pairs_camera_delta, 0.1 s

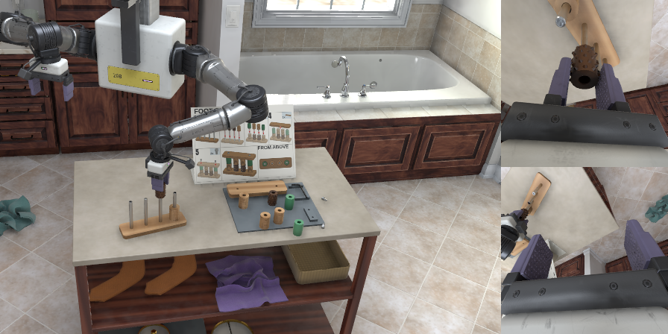R -589 -222 1674, -9 84 54, -97 -19 13, 94. L -303 56 1900, -9 84 54, -29 50 -82, 34. Base. Camera 1281, 9 -84 -54

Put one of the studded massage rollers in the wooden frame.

L: position x=-2 y=+19 z=+12 rotation rx=-0.2 ry=+0.0 rz=-0.1 grip=-10 | base forward=+0 left=+0 turn_left=+0.0
